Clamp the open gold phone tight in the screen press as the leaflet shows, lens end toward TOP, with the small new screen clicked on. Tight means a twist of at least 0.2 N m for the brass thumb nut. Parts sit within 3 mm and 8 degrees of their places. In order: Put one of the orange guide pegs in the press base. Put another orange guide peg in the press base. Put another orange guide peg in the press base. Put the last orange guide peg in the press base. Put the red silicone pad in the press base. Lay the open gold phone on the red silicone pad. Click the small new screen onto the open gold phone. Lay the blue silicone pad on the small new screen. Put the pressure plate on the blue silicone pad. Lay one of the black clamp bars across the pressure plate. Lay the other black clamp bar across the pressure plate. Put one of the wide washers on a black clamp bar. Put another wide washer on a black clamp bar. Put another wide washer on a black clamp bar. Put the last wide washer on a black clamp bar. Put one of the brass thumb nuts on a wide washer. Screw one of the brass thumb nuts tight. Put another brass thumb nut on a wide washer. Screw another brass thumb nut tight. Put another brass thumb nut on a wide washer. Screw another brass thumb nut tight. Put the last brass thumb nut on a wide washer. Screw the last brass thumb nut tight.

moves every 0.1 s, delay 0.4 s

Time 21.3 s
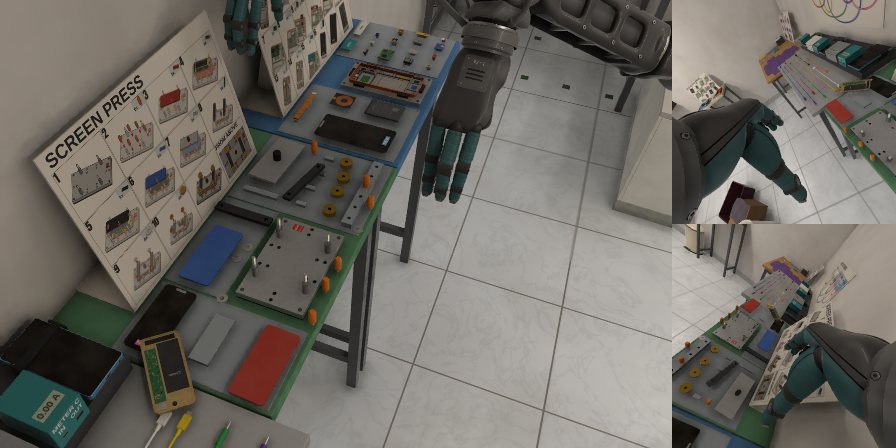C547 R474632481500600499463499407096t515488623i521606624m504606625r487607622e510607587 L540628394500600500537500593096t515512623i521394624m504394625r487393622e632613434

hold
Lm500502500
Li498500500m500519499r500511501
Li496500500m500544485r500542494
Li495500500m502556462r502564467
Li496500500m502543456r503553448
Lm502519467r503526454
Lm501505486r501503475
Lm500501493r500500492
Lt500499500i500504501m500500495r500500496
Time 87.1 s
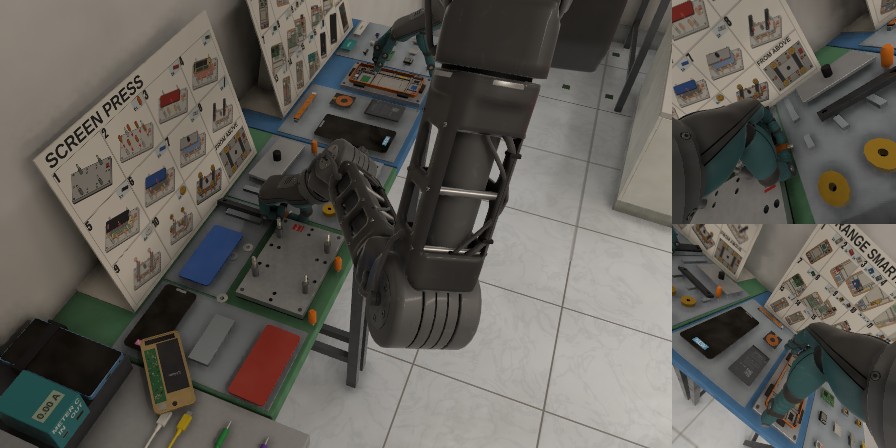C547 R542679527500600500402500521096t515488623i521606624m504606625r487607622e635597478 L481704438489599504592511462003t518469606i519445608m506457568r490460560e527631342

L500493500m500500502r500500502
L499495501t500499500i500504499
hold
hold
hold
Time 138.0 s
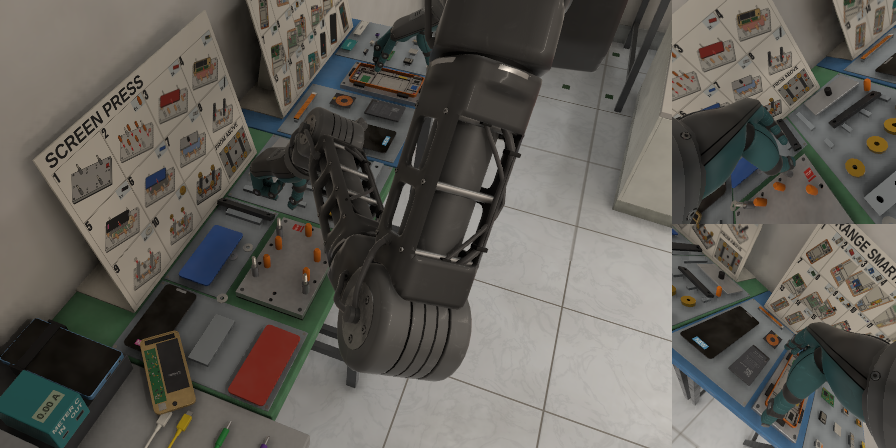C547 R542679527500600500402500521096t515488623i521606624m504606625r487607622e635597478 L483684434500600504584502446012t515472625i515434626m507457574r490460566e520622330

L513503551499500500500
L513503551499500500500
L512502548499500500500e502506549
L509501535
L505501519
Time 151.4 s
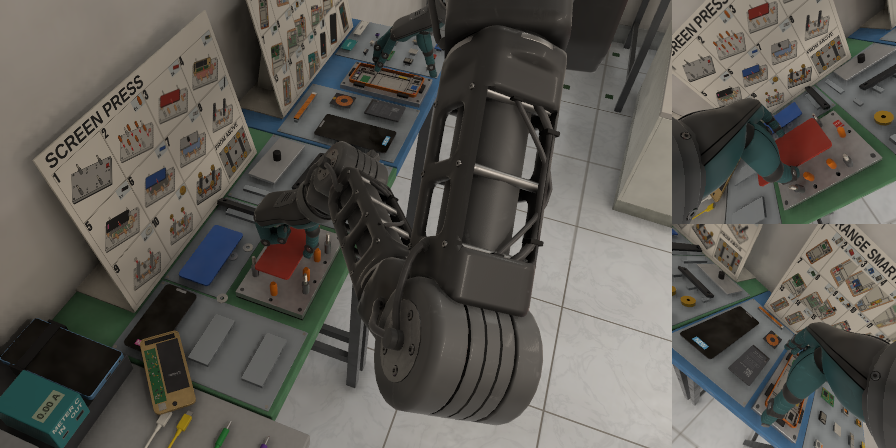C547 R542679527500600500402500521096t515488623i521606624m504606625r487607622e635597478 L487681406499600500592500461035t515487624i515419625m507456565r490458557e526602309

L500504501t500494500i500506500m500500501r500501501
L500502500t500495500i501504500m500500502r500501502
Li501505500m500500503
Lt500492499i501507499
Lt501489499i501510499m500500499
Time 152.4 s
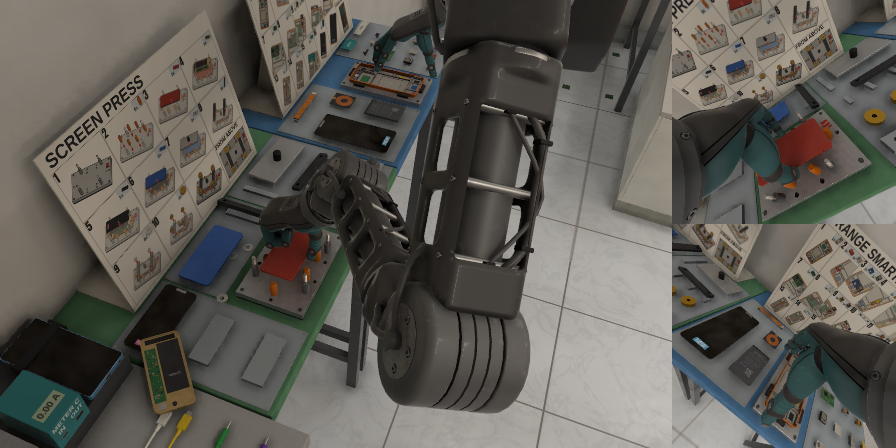C547 R542679527500600500402500521096t515488623i521606624m504606625r487607622e635597478 L487689409499600500592501461035t515488624i515419625m507456565r490458558e528610315

L500501499502499500500i500505500m500500502r500501502
L500502498503499499500t501493500i501506500m500500503
L500502498503499499500t501490499i501509499m500500501
L499505499t501489499i501510499m500500499r500499499
L500508500t501488499i501512499r500499498
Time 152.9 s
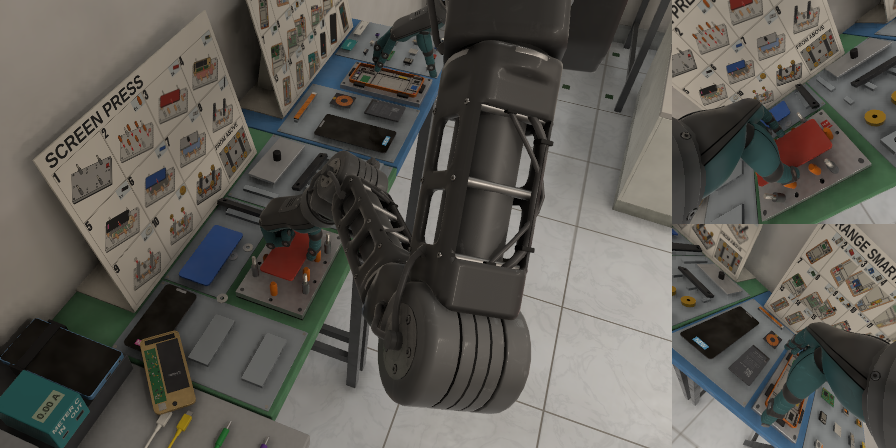C547 R542679527500600500402500521096t515488623i521606624m504606625r487607622e635597478 L487689409499600501592501462036t515488624i515419626m507456564r490458557e528610315

L500510500t500489499i500511499m500499498
L500510500t500491499i500509499
L500508500t500492499i500508499
L500506500t500493500i501507500
L500503500t500494500i501506500m500501501r500501501
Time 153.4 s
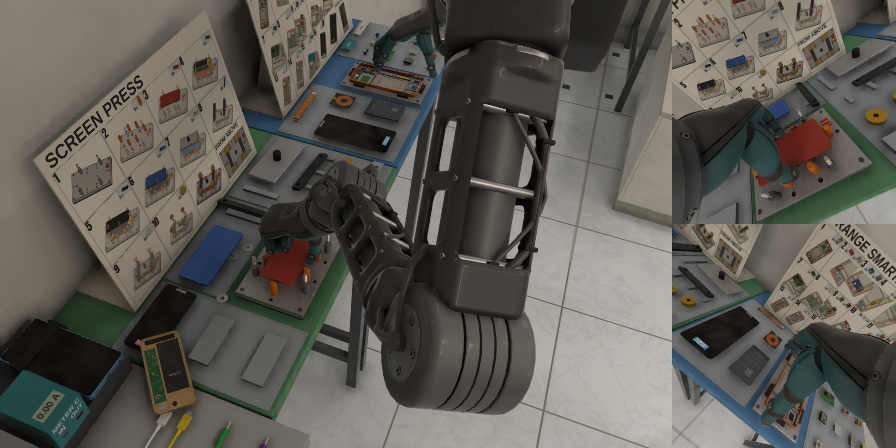C547 R542679527500600500402500521096t515488623i521606624m504606625r487607622e635597478 L487692409500600504593501463035t515487624i515419626m507456564r490457557e528610315

Lt500495500i501505500m500501502r500501502
Lt501493499i501507499m500501503
L500500500t501489499i501510499m500500501
Lt501491499i501508499m500500499r500500499
Lt500497500i500503500m500500499r500500499
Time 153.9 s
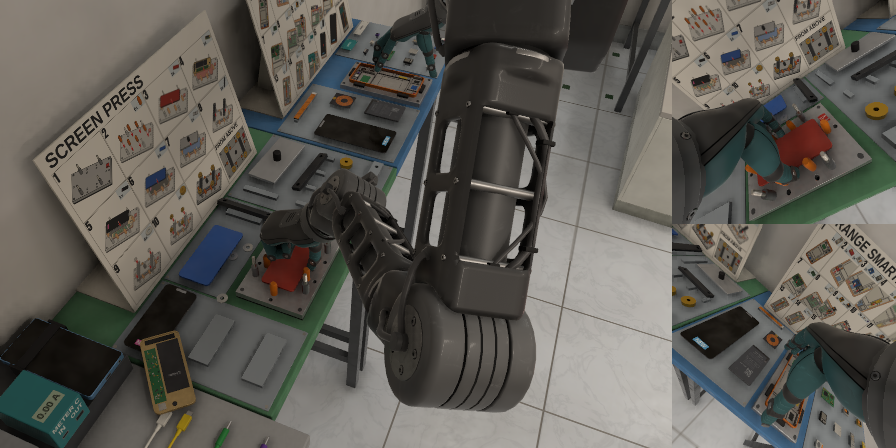C547 R542679527500600500402500521096t515488623i521606624m504606625r487607622e635597478 L487695409500600504593501463036t515488625i515419626m507455564r490458557e529611316

Lt500501500i500498500
Lt500504500i500496500
Lt500506500i500495500
hold
Lt500503500m500501504r500501504
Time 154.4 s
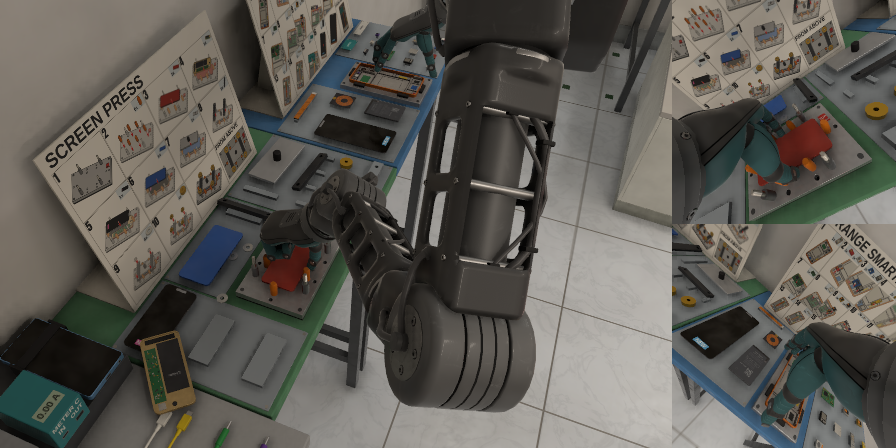C547 R542679527500600500402500521096t515488623i521606624m504606625r487607622e635597478 L487695409500600504593501463036t515488624i515419625m507456565r490458557e529611316

Li500499500m500500506r500501505
L500497500m500501507r500502506
L499479499m500500505r500501505
L498461497500502500500t500499500i500501500m500500504r500500504
L493462491500510501500t500494500i500506500m500500501r500500501
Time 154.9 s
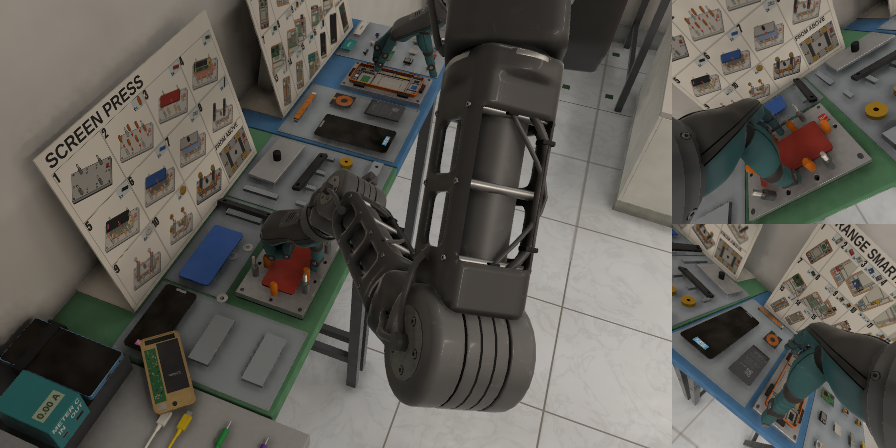C547 R542679527500600500402500521096t515488623i521606624m504606625r487607622e635597478 L487695409500600504593501463044t515494624i515413625m507456567r490459559e529611316

L488477486499520501500t500499500i500501500m500500501r500500501
L482492480499529501500
L480500477499533501500
L480504477500531501500
L483504480500527501500i500499500
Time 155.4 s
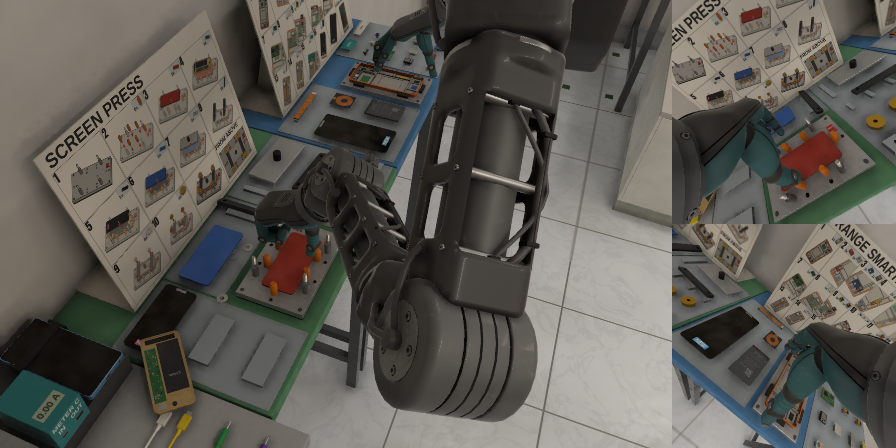C547 R542679527500600500402500521096t515488623i521606624m504606625r487607622e635597478 L485683407500600504589502454040t515491624i515416625m507457573r490460565e526604311

L484503483500524501500
L487502485500521501500
L488502487500517501500
L490503488500515500500
L491502489499515500500
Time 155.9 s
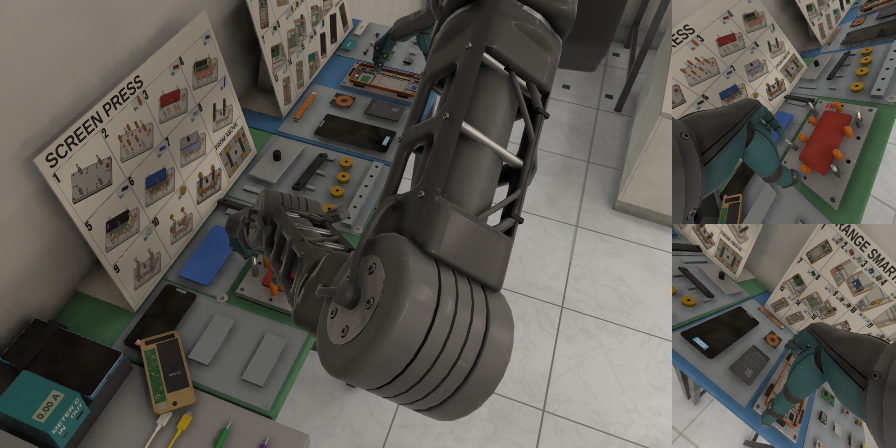C547 R542679527500600500402500521096t515488623i521606624m504606625r487607622e635597478 L476683396500600502554502416042t515493624i515414625m507457574r490460566e516586304

L490502489499516501500
L490503488499517501500
L489503488500518501500
L489502488500519500500
L487502485500522500500
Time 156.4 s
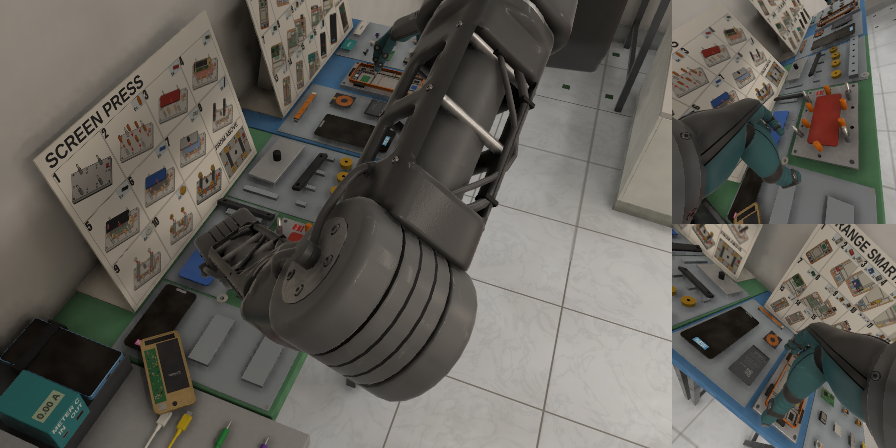C547 R542679527500600500402500521096t515488623i521606624m504606625r487607622e635597478 L470684389499600502527502404042t515493624i515414625m507457574r490460566e509579305

L482503480499529501500
L479504476499534502500
L477504475499536502500
L478504474499536501500
L477504474499536501500
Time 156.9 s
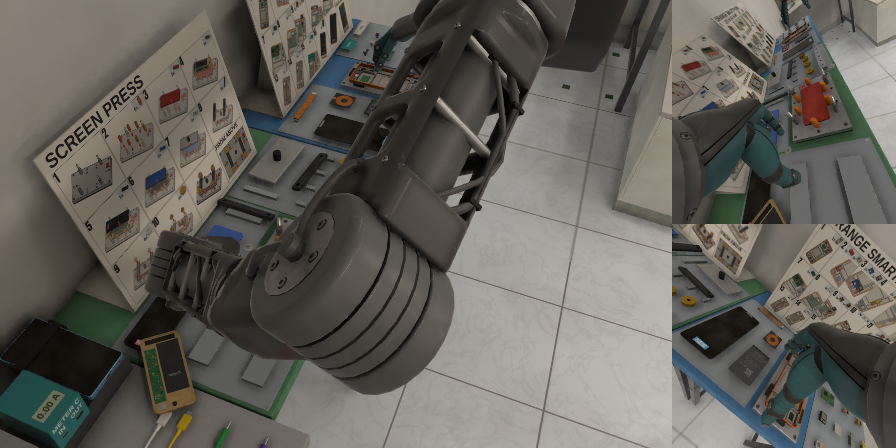C547 R542679527500600500402500521096t515488623i521606624m504606625r487607622e635597478 L464685382499600502492502400042t515493624i515414625m507457574r490460566e506580306

L477505474499536502500
L477505475498536502500
L479507476498533502500
L482509479498528502500e481506520
L488511485498520501500
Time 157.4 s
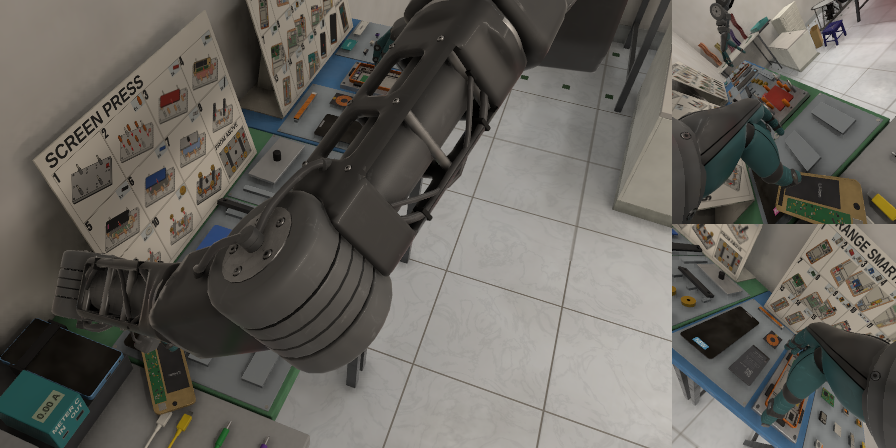C547 R542679527500600500402500521096t515488623i521606624m504606625r487607622e635597478 L453687369497600503434500425043t515493624i515414625m507457574r490460566e498586314

L494508493499510501500
L499506498
hold
L500501500499500500500
hold
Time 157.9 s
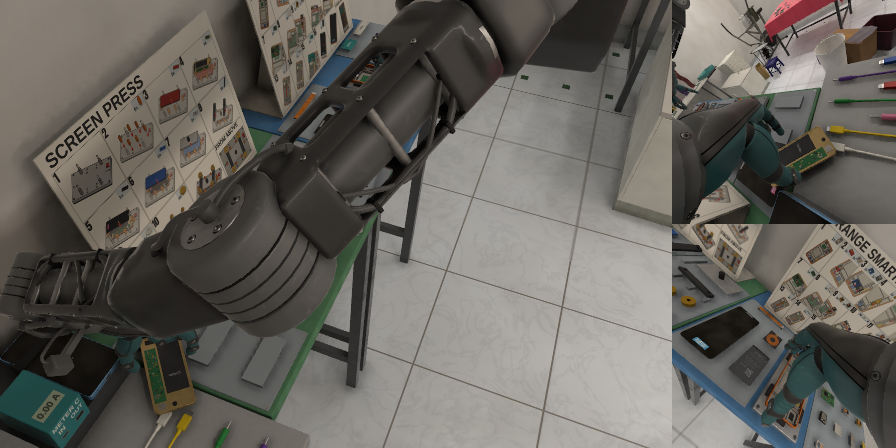C547 R542679527500600500402500521096t515488623i521606624m504606625r487607622e635597478 L444691359496600503407498463043t515493624i515414625m507457574r490460566e488591324

hold
hold
L501507500
L501514500500499501500
L502517500
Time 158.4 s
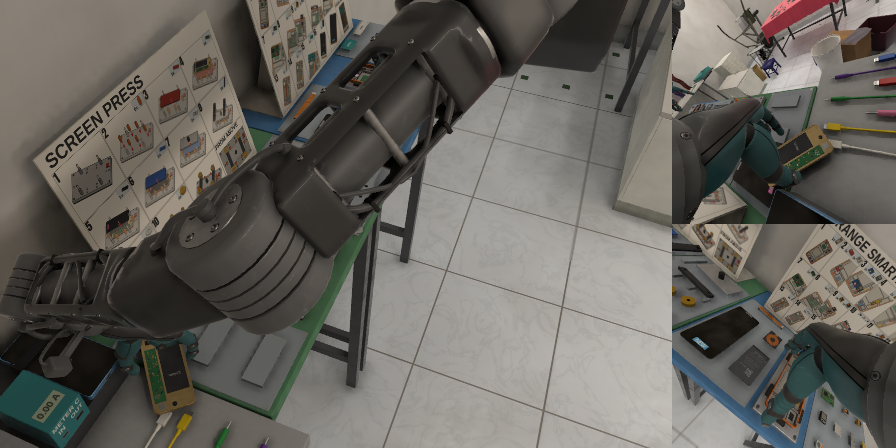C547 R542679527500600500402500521096t515488623i521606624m504606625r487607622e635597478 L444692358496600502407497464043t515493624i515414625m507457574r490460566e487592325

L501514500
L500508500
hold
Li499499500
Lt500496500i499505500
hold
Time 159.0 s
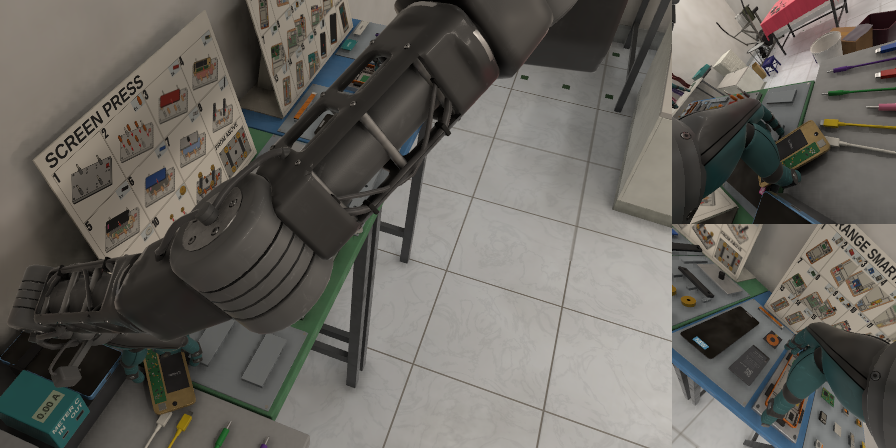C547 R542679527500600500402500521096t515488623i521606624m504606625r487607622e635597478 L445697358495600502407496463042t515493624i515414625m507457574r490460566e487595327

Lt500496500
Lt500496500i500503500
Lt500498500
Lt500493499i501509499m500500498r500500498
Lt501487499i502514498m500500497r500500497
Lt501486499i502515498m500500497
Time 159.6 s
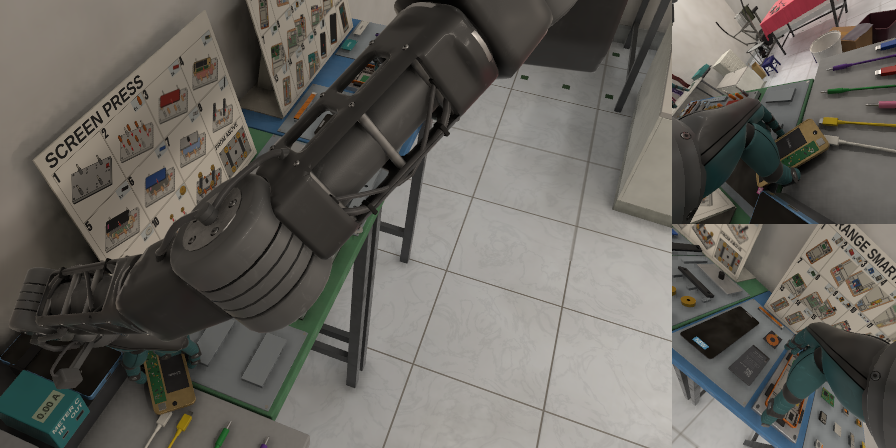C547 R542679527500600500402500521096t515488623i521606624m504606625r487607622e635597478 L445698359495600502407496463037t515490624i515418626m507457574r490460566e487595327

Lt501484499i501515498m500500497r500500497
Lm500500497r500500497
Lm500500497
Lm500500497r500499497
hold
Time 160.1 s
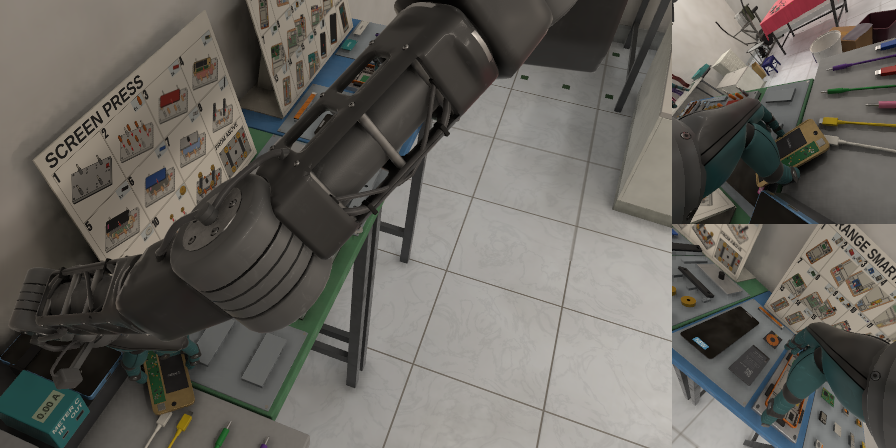C547 R542679527500600500402500521096t515488623i521606624m504606625r487607622e635597478 L445698358495600502407496463035t515489624i516421625m507457571r490460563e487595327

L501499501500499500500m500500497r500499497
L504491505500494500500
L509483510500487499500
L515483517501477499500m500499498r500499498
L520487523501468499500
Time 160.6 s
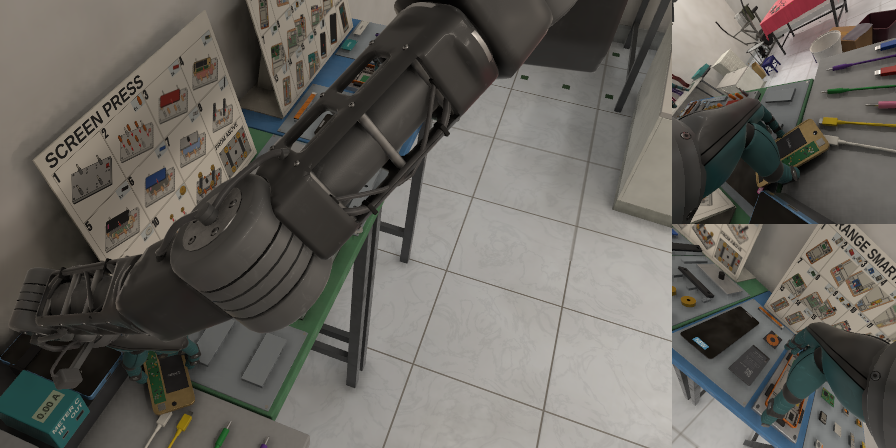C547 R542679527500600500402500521096t515488623i521606624m504606625r487607622e635597478 L445698358495600502407496463035t515488624i515421625m507457567r490459559e487595327

L523490526501464499500e522485474
L523490527501464500500e521483476
L522490527502464500500
L523490527502464499500
L523490527502464499500
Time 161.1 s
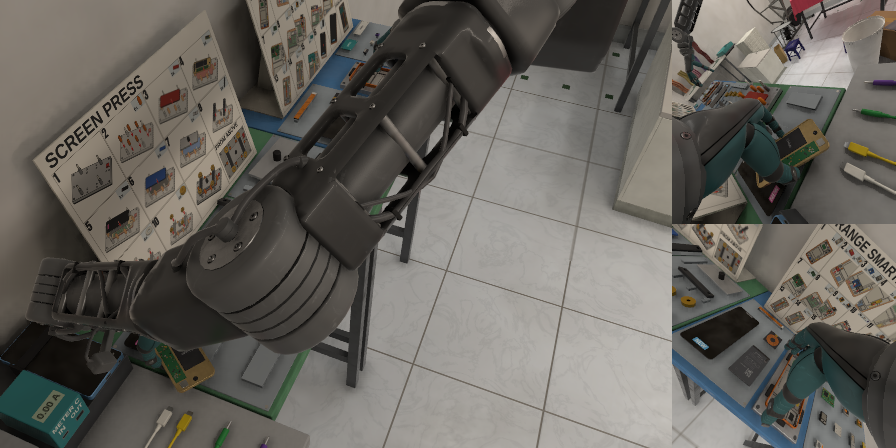C547 R542679527500600500402500521096t515488623i521606624m504606625r487607622e635597478 L450692365495600501422497437035t515488625i515421625m507456564r490458556e493591319

L522490526501465500500
L519492522501470500500
L515493517501477500500
L512494515501480500500
L512495514501481499500
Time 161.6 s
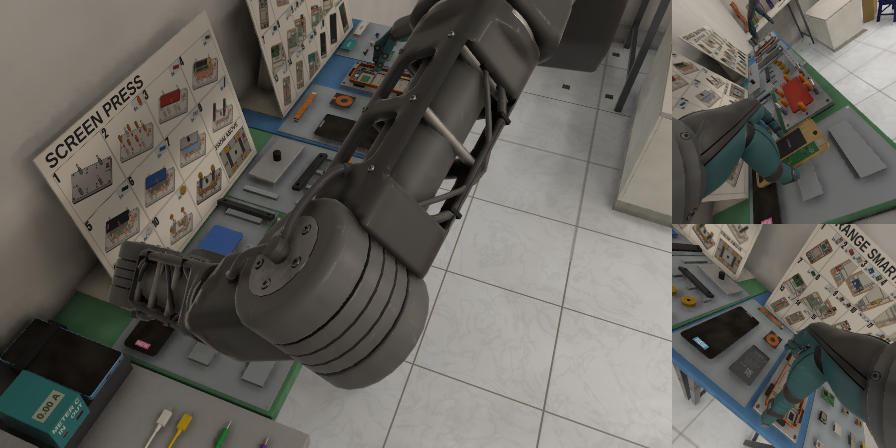C547 R542679527500600500402500521096t515488623i521606624m504606625r487607622e635597478 L462687379496600499475498403035t515488625i515421625m507456563r490458556e504583309

L512495515501482499500
L512495514501483499500e511506497
L511495514501483500500e514510497
L512495513501481500500e516513498
L513494516501478500500e517516499
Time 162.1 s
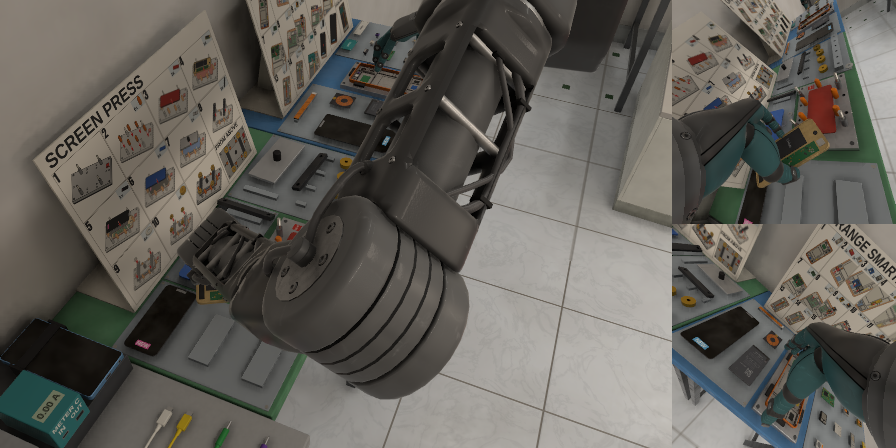C547 R542679527500600500402500521096t515488623i521606624m504606625r487607622e635597478 L469684388496600498518499402035t515488625i515421625m507456563r490458556e508579305

L515493518500475500500
L517492521500472500500
L518491524501468500500
L519493525501466500500
L518499522501467500500
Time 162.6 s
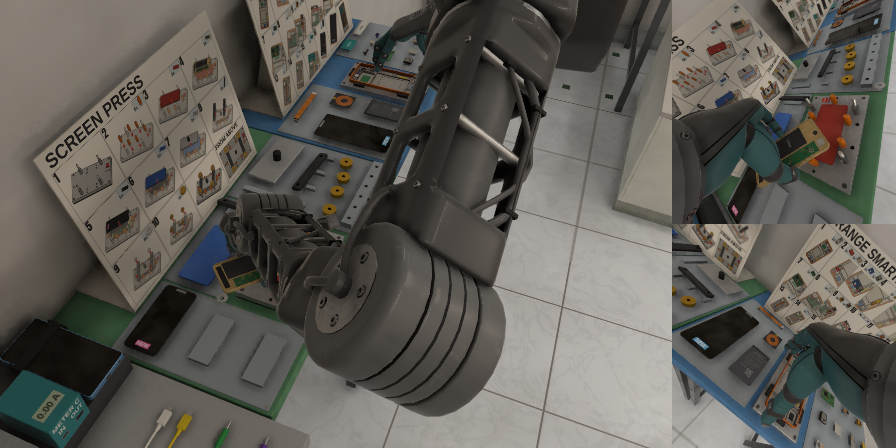C547 R542679527500600500402500521096t515488623i521606624m504606625r487607622e635597478 L476681396497600499549500413035t515488625i515421625m507456563r490458556e515584304

L514510517500475500500
L508525510500487500500
L504530505
L501522501
L500511500
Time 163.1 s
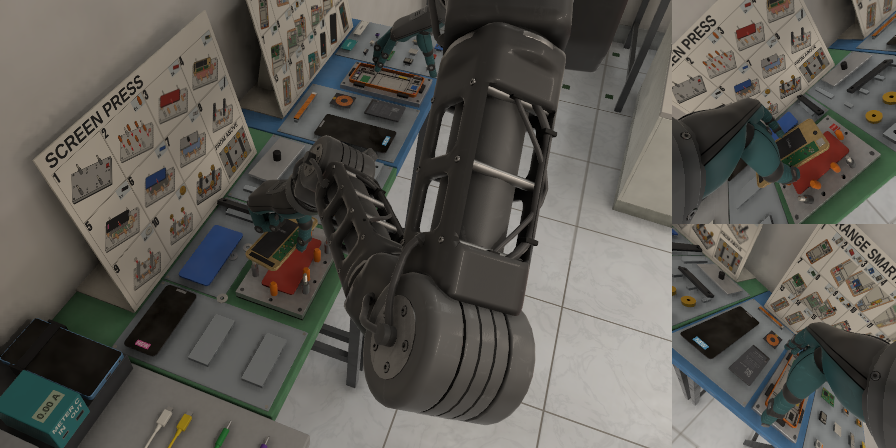C547 R542679527500600500402500521096t515488623i521606624m504606625r487607622e635597478 L485678407499600499587501451035t515488625i515421625m507456563r490458556e526603310

L500504500
hold
hold
hold
hold
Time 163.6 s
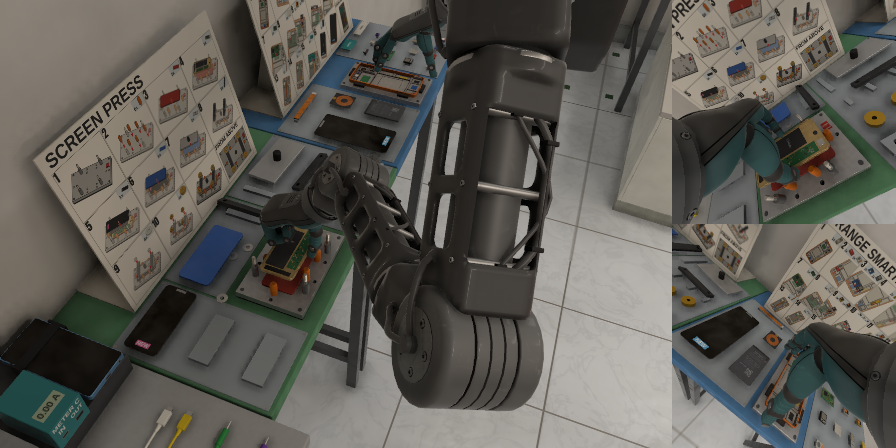C547 R542679527500600500402500521096t515488623i521606624m504606625r487607622e635597478 L487689410499600499592501462035t515488625i515421625m507456563r490458556e531612316

L500503500
L500507499500499500500
L501511500
L501512500
L500511500
L500509500
hold
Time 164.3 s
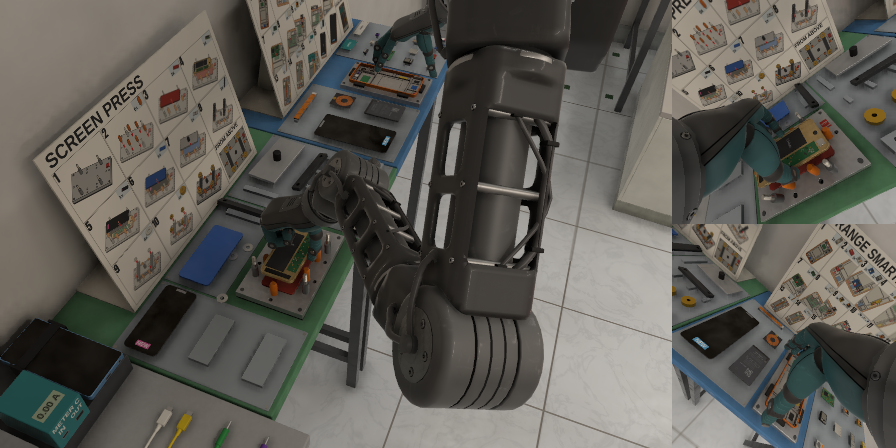C547 R542679527500600500402500521096t515488623i521606624m504606625r487607622e635597478 L487690410499600499592501462035t515488625i515421625m507456563r490458556e531612317

L501502500
hold
hold
hold
Lt500489499i501511499r500499500
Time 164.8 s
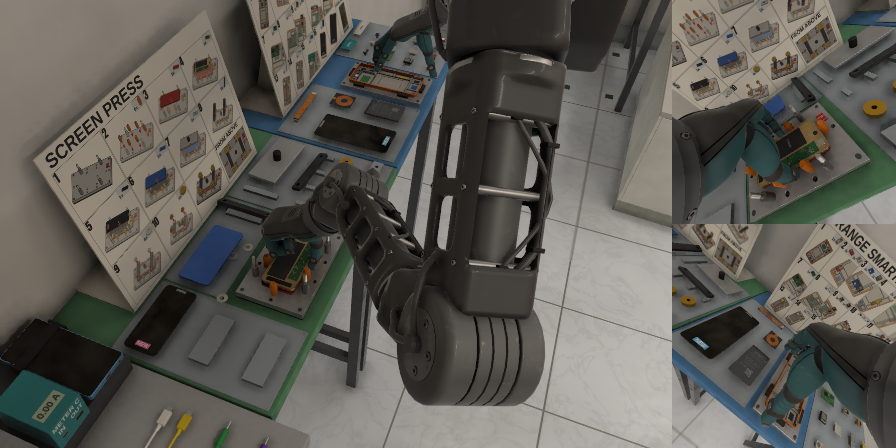C547 R542679527500600500402500521096t515488623i521606624m504606625r487607622e635597478 L487695410499600499593501462035t515488625i515421625m507456563r490458556e532614318

Lt500496500i500504500r500499500
Lt500501500i500499500r500501500
Lt500503500i500497500r500501500
Lt500505500i500495500
Lt500506500i500493500m500501505r500501504
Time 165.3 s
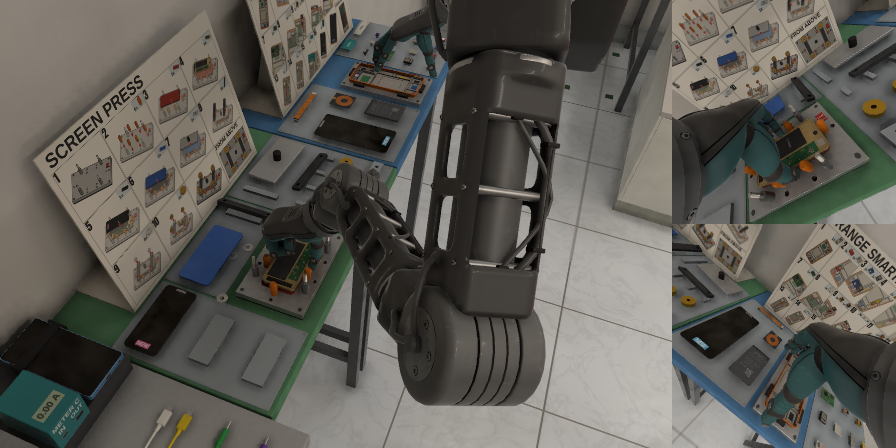C547 R542679527500600500402500521096t515488623i521606624m504606625r487607622e635597478 L487696410499600499593501462035t515488625i515421625m507456563r490458556e532614318

Lt500503500i500495500m500501507r500502507
Lm500501507r500501508
L499497500m500500506r500501506
L498482499i501500500r500500504
L494468497i501501500m500500503
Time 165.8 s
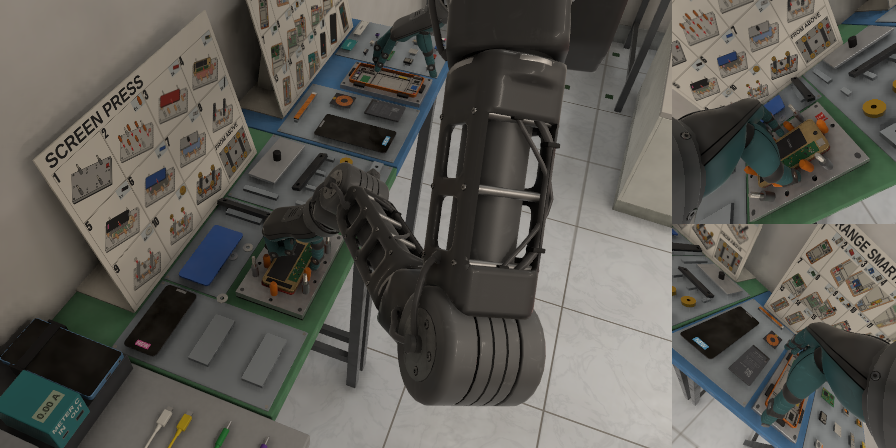C547 R542679527500600500402500521096t515488623i521606624m504606625r487607622e635597478 L487696410499600499593501462043t515493625i514415625m507456564r490458556e532614318

L482472490t500496500i501505500
L469487483t500498500i500502500
L459500477t500495500i500506500
L455506475t500501500i500499500
L452508474t500501500
